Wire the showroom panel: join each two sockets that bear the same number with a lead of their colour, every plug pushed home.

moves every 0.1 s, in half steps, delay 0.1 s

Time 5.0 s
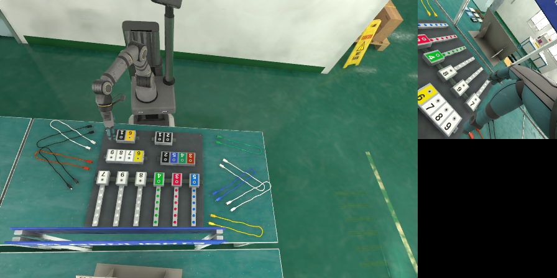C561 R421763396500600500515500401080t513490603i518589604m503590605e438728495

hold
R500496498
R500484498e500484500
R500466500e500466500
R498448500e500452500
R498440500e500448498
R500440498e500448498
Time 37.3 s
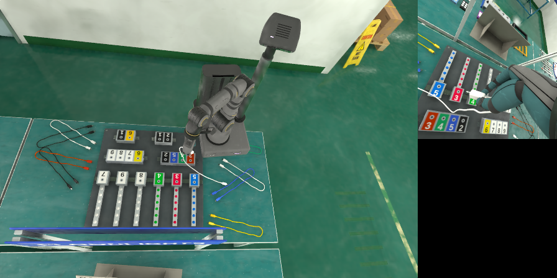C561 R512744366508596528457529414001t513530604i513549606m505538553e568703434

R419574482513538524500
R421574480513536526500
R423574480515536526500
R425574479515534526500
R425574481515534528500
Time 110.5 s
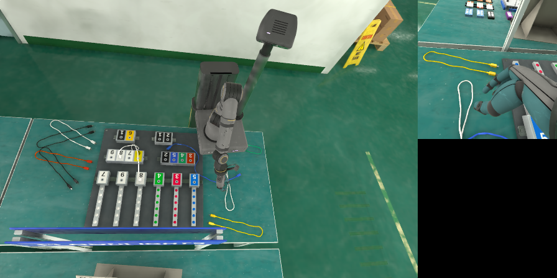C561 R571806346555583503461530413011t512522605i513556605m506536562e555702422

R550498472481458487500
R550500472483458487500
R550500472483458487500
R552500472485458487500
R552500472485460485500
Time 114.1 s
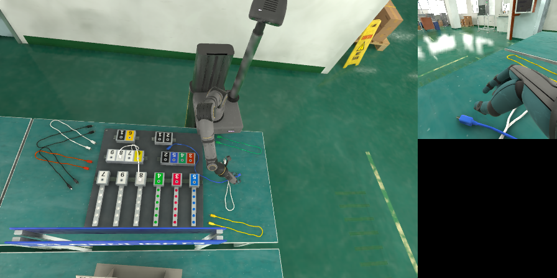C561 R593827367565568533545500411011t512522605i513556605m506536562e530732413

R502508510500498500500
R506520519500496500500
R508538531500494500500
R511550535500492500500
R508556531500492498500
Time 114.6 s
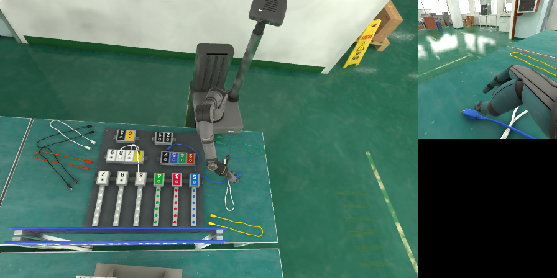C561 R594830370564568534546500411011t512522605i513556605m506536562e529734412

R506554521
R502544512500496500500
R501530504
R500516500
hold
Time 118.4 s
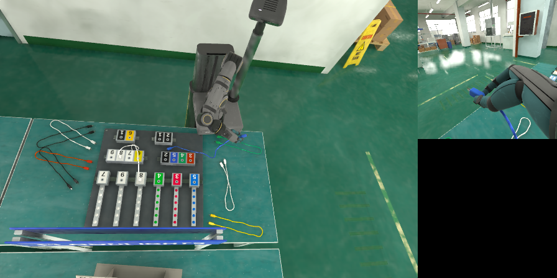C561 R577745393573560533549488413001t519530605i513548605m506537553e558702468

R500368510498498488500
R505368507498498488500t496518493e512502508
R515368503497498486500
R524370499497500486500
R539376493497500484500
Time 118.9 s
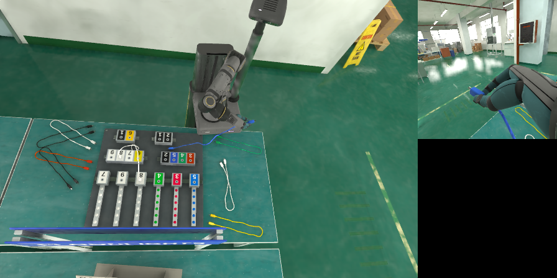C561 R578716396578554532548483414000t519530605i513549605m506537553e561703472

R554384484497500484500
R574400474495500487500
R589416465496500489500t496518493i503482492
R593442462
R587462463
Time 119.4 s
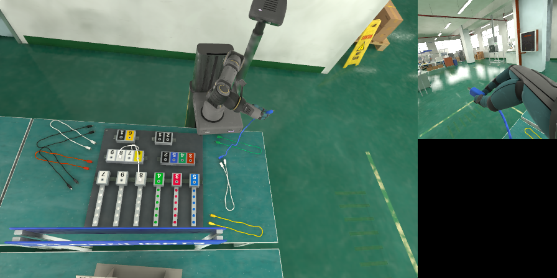C561 R591692392582548531546477415000t518530605i513549606m506538553e559702470

R569480468
R554492475
R532496484
Rt498515495i503483494
Rt498509497i502488496
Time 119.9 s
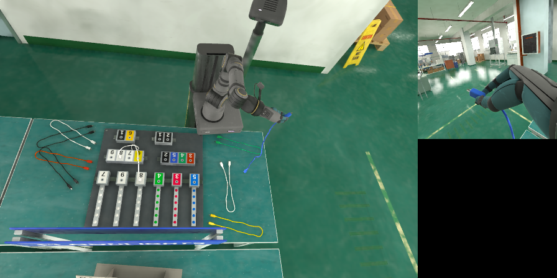C561 R606687386583547531546476415001t516531605i513550606m506538553e557702466

Rt498508498i502490497
Rt499508497
Rt500509497
hold
R497500496
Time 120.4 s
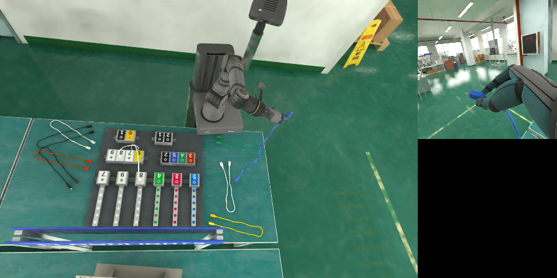C561 R606687386583547531546475415002t513529605i514550606m506538553e557702466

hold
R497502496
hold
R498500498
hold
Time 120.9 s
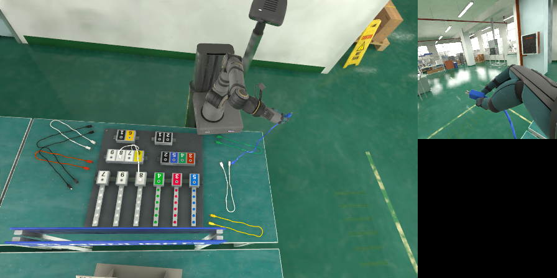C561 R606687386583547531546475415002t513529605i514550606m506538553e557702466

hold
hold
hold
Rt502510497
hold
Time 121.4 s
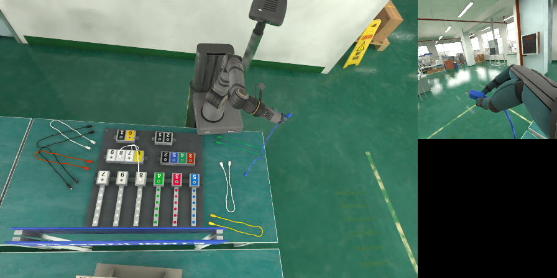C561 R606687386583547531546475415002t513529605i514550606m506538553e557702466

hold
hold
hold
hold
hold
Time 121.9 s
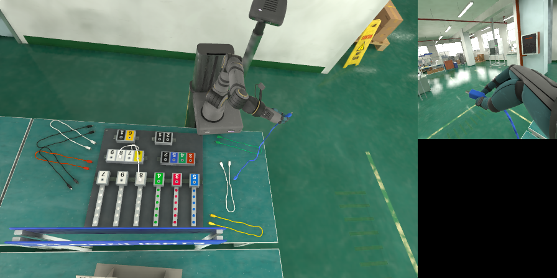C561 R606687386583547531546475415002t514529605i514550606m506538553e557702466

hold
hold
hold
hold
hold
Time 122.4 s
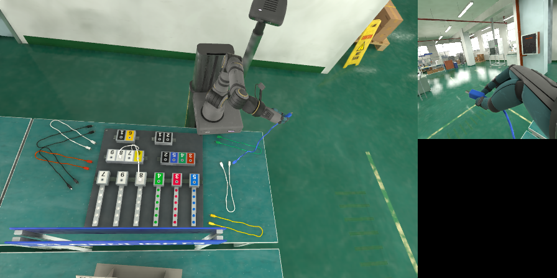C561 R606687386583547531546475415002t514529605i514550606m506538553e557702466

hold
hold
hold
hold
hold
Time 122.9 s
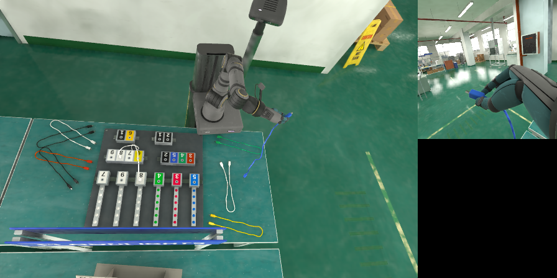C561 R606687386583547531546475415002t514529605i514550606m506538553e557702466

hold
hold
hold
hold
hold
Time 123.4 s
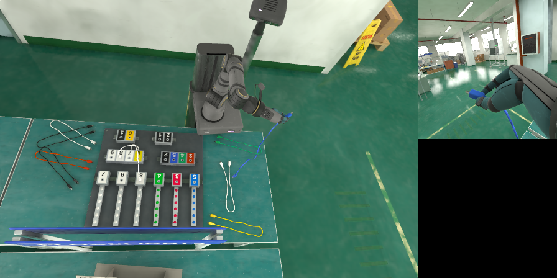C561 R606687386583547531546475415002t514529605i514550606m506538553e557702466

hold
hold
Rt502510497
hold
hold
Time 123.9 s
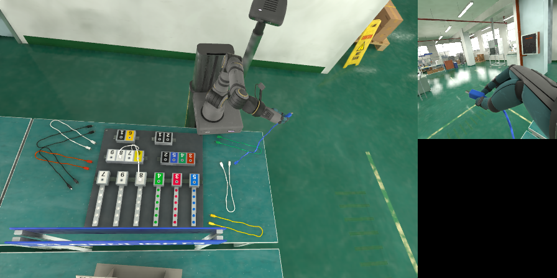C561 R606687386583547531546475415002t514529605i514550606m506538553e557702466

hold
hold
hold
hold
hold
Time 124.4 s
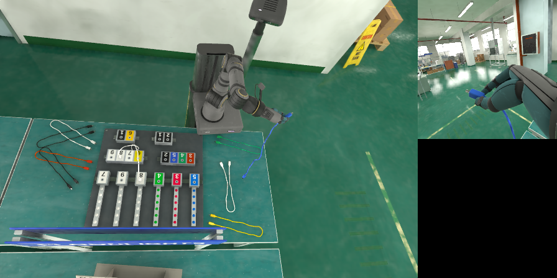C561 R606687386583547531546475415002t515529605i514550606m506538553e557702466

hold
hold
hold
hold
hold
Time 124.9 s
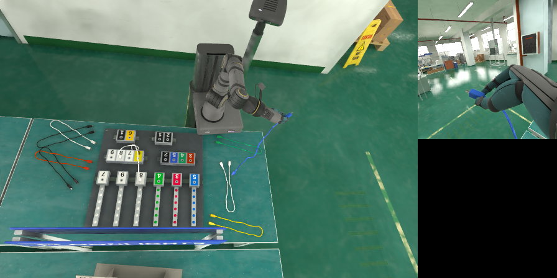C561 R606687386583547531546475415002t515529605i514550606m506538553e557702466

hold
R512492500
R529484503
R552474504
R569468507502502502500
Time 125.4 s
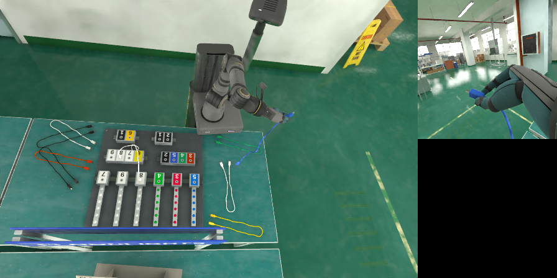C561 R608686386583547531546475415002t515529605i514550606m506538553e557702466

R580468505506508511500
R580472505510514520500
R562482503513520528500t501512496i501489496
R538494499514524530500t501513495i501487495
R515504495516526532500t501515495i502485495
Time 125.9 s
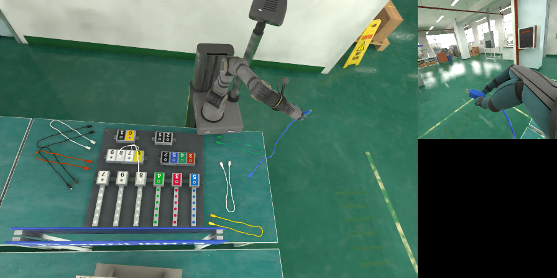C561 R623681387580552529543483412002t515529605i514550606m506538553e555702461

R502514491517526533500t501509497i502491497
R491522487517526533500
R483528485515526536500
R475536484515528536500
R468542484517528535500t500510497i501490496
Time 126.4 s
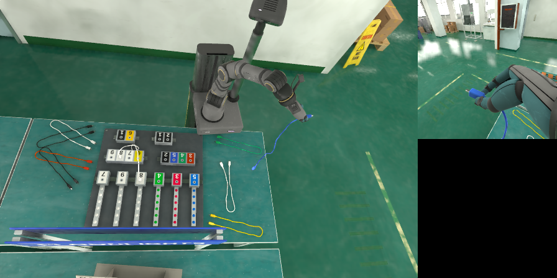C561 R625684386570568522528503404002t515529605i514550606m506538553e553703452

R460550481517526535500t500512496i501488495
R455554480517526535500t500514496i501486495
R447560480517526535500t501516495i503485495
R443564480517526535500t501517494i503483494
R437570477517524535500t501518493i504481492
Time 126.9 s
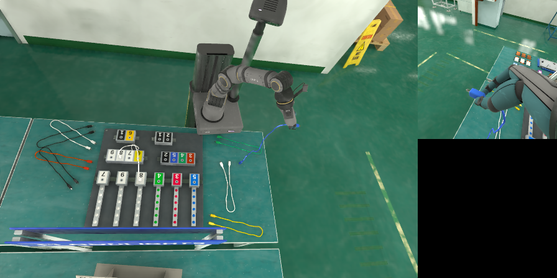C561 R616696382552583519502521402001t515530605i513550606m506538553e554704447

R433574478517524535500
R428580475517524535500
R424582476517526535500
R422586474517526535500
R420588475517526535500
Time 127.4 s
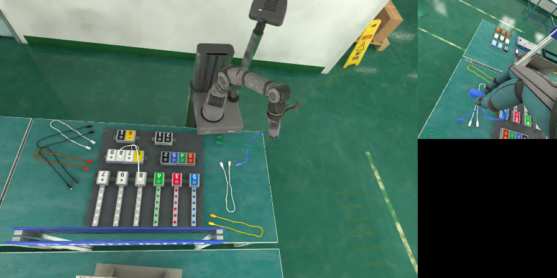C561 R603711378534591522479530407001t515530605i513549606m506537553e554704448

R417592473517524535500e488502490
R416594473517524535500
R415596471517524535500
R416596473515524536500
R416598473515524534500
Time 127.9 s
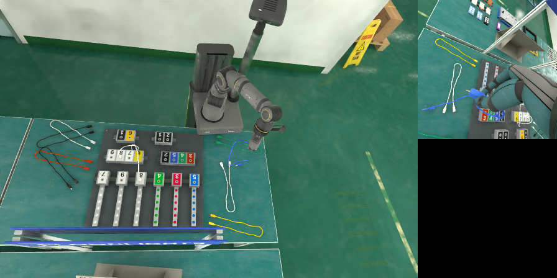C561 R582734372512594531451533419001t515530605i513549606m506537553e551704446

R416598475517524533500
R417600473517524533500
R419602473517524533500
R420602475515524534500t499518493
R420604477515524536500
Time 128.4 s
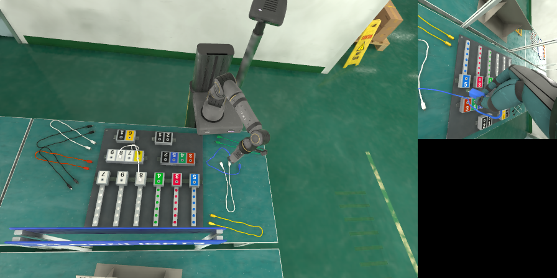C561 R565753367497591541431527433001t515530605i513549606m506537553e549708437

R423604478517524535500t499516494i503483493
R426606477517524535500t500518493i503481492e491556422
R428606477517524533500t500517494i503483493
R430608477515524534500t501515495i501484494
R433610480514522530500t504509497i497489496
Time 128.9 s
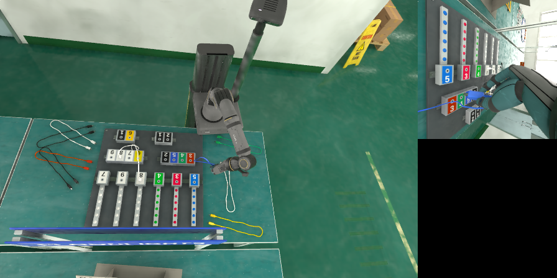C561 R546778362481581555413513452000t512530605i518549606m506537553e548718421

R437614481511518524500i499489496
R442618483507510517500t505511496i499487495
R446618486t504514495
R459610489501502504500t502516494i502485494e485562466
R470598491t501517494i503483493
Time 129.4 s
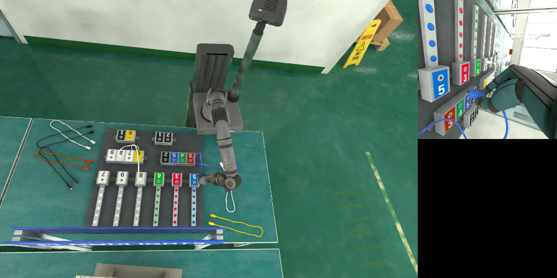C561 R534801358476573564407501463002t515529605i513549606m506537553e547735408

R483578495t500519493i503481492
R491558498
R498534498t500516494i500483493
Rt504510497i492489495
Rt507507498i493491496
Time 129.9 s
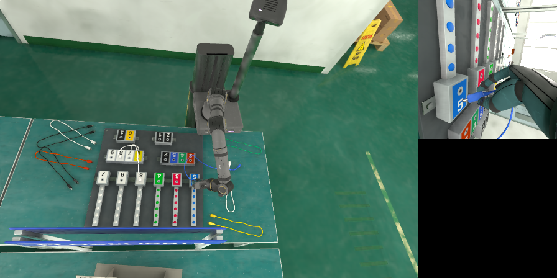C561 R529820357475572564407500464000t509532604i521548606m506537553e546744403

Ri501491497
hold
hold
hold
R500498502
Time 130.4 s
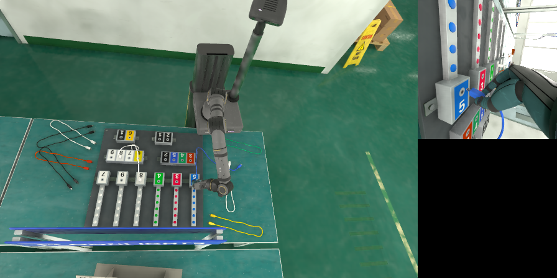C561 R529821357475573564407500464002t516529605i513550606m506537553e546745403

hold
R500498502
hold
Rt499510497
hold
hold
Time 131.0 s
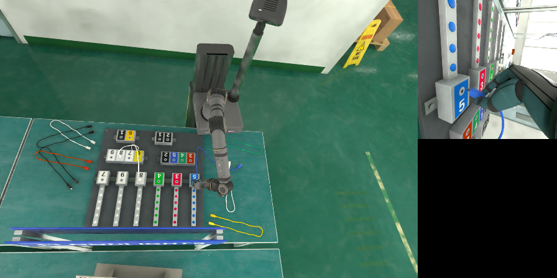C561 R529821357475573564407500464002t516529605i513550606m506537553e546744403

hold
R498500500510500498500
R498502498520500496500
R497504496526500495500
R497506496528500495500
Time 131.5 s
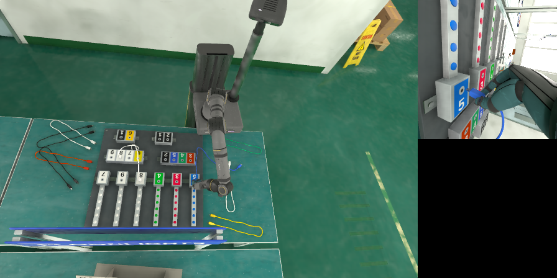C561 R529820357476571566407502464002t515529605i513550606m506537553e546746403

R498506498528498495500
R498504498528498495500
hold
R498500500510500498500
hold
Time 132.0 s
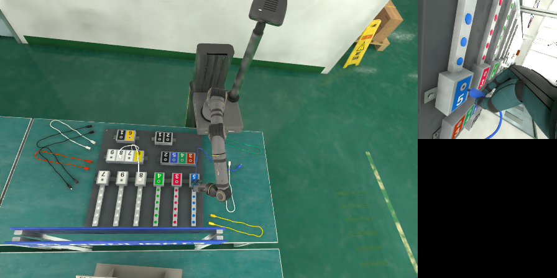C561 R528821357478556580407514465002t515529605i513550606m506537553e548756400

hold
hold
R500504498496500501500
R500506498492500501500
R500508498t499509497
hold
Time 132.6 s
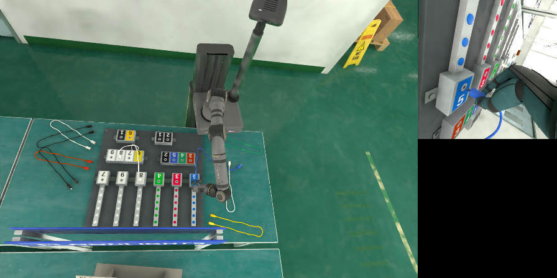C561 R528822357478556580407513465002t515529605i513550606m506537553e549757400

R500506500
R500506500
R500508500
R500506500500498500500
R502506502500488498500
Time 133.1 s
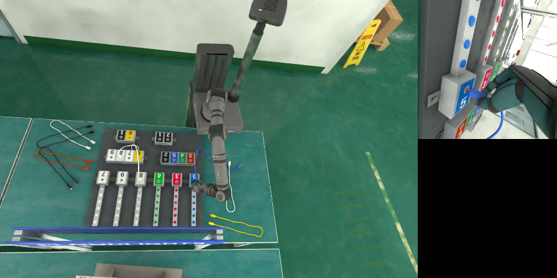C561 R528823356478557579407512465002t514529605i513550606m506537553e549757400

R502506502500478498500t501511497i502490496
R505506503500470500500t501512497i502488496
R505506503500466500500t502514496i503486495e494460509
R505506505500466500500t503515495i503484494
R505504505500466498500t503516494i503482493
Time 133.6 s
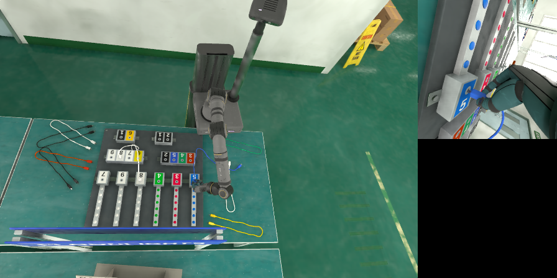C561 R529824356466558574414512451001t512530605i513550606m506538553e549751401

R505506505500466498500t503518493i502480492
R505506505500466498500
hold
R503504504502488500500t506517494i496479491
Rt509516494i494480490
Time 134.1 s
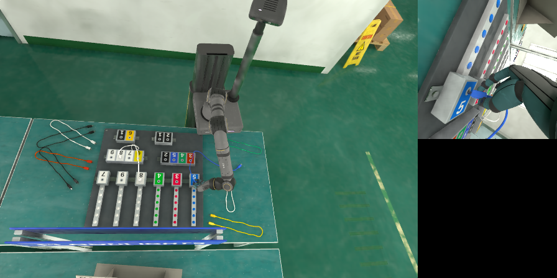C561 R529824356449558563428512431000t510532604i523549606m506537553e548743404

hold
Rt511515494i501483493
Rt511518493i502483493
Rt510520493
R498496500t500512497i501491497
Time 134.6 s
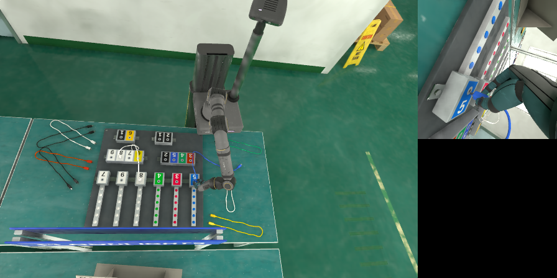C561 R529825357448558563430513430001t517529605i513549605m506537553e548743404

R500488500t495509497i501492497
R498484500500506500500
R498484498500518500500t496508497
R496488499500528500500i502490497
R495492497500532500500
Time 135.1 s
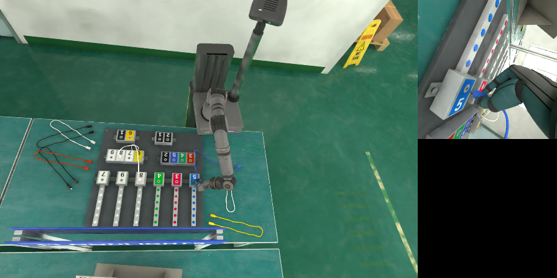C561 R529823357450558565427513433002t516529605i513550606m506537553e548743404

R495496497500534500500
R495496497500534500500
R496498499500534500500
R494498499500534500500
R496500499500528500500
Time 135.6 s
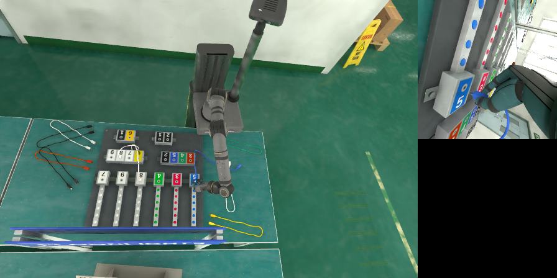C561 R529822357468558575412513454002t515529605i514550606m506537553e548751401

hold
hold
hold
hold
R498502502491500498500
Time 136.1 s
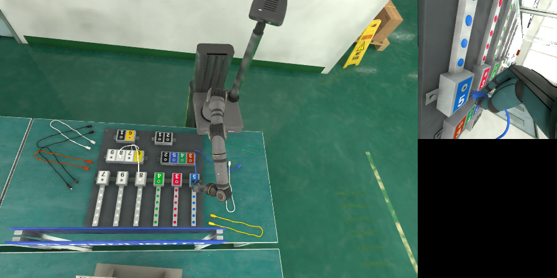C561 R529822357478558579407513465002t515529605i514550606m506537553e549756400

R498506502482500493500
R498508502476500490500
R498508502476500490500
R498506500482500493500e481474508
R498506500
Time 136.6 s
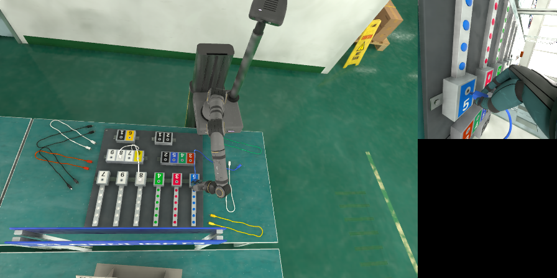C561 R529824357481569570408512463002t515529605i514550606m506537553e546749402

R500506500
R500506500
R500506500
R498506500500504500500
R498508500500516500500
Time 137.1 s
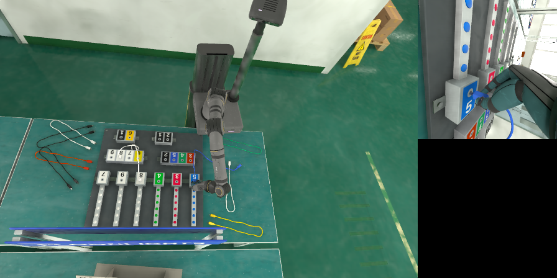C561 R529825356482571568408512463002t514529605i514550606m506537553e544748402

R496506501500530500500t501510497i501489496
R496506501500540500500t502512497i501487496
R494506501500544500500t503513496i502486495
R494506501500546500500t504515495i503484494
R494506501502546500500t504517494i503482493
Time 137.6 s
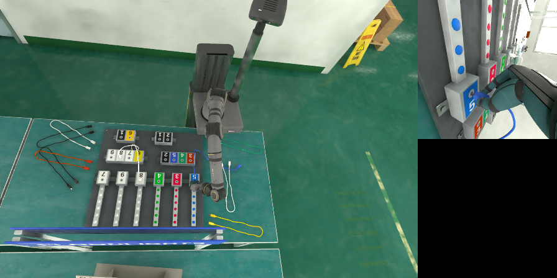C561 R528826356499571570402512486001t512529605i513550606m506537553e544755400

R494506503502546500500t505519493i504481492
R493506505502544500500
R498504502500530500500
R500504502500516500500
hold
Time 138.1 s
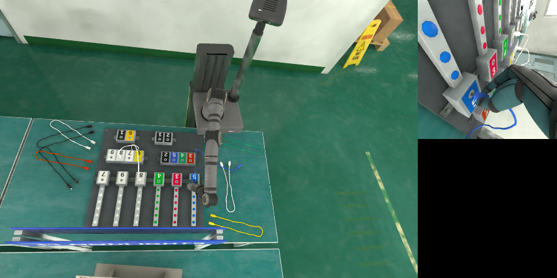C561 R528826357520571568402512516001t513530605i513549606m506537553e546771399

hold
R502504500
hold
hold
R504508499500486500500e505460495
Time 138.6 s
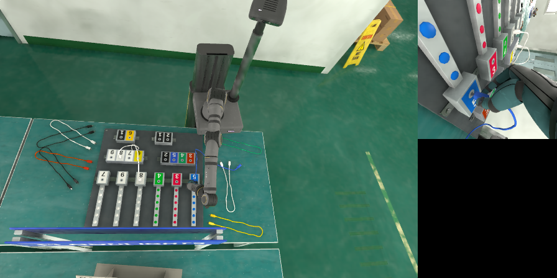C561 R528826357520571568402512517001t513530605i513549606m506537553e546773399

R508510499500472500500t505527488i505474487
R508512500500464500500t506533482i507468481
R511514502500462498500t506533482
R511516502502460498500i507467480
R511518502502460498500
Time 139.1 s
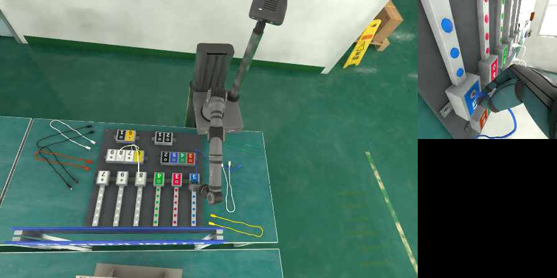C561 R528827356505571570401511496000t513531604i513550606m506537553e548762399

R511520504502460498500
R511520506500458498500t504533482
R511520506500458498500
R509514506500462498500
R509514504502474498500
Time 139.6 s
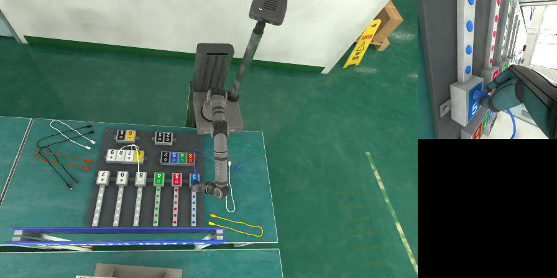C561 R529828357484571569406511466000t513531604i513550606m506537553e551750401

R507514505502486498500
hold
hold
hold
R500508502t502518493i504481493
R500502500t500499500i500499500
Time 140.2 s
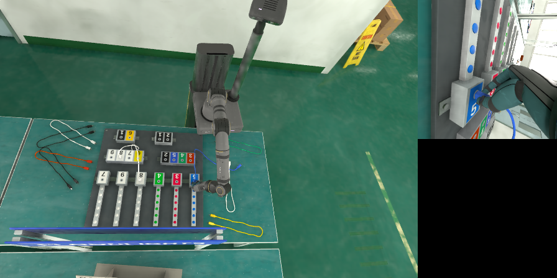C561 R529828357478571567410511459000t513531604i513550606m506537553e552747402

R500500498i498500500
R503502495t500499499i493501499
R508496486t500499500i497501499
R512488479t501498500i499502499
R515468473t500493500i498505499m500499504
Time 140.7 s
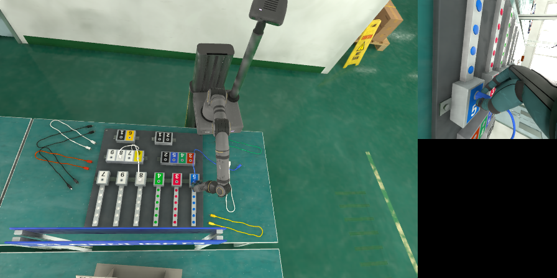C561 R529828356478571568410512459004t513529604i514553606m506537553e552747402

R517448472500498500500t500494500i499504499m500499506
R521424470497492493500i500502500m500499506
R527410470495486483500
R535416481493480473500i500499500m499501503e485436527
R542432494492476469500m500500502
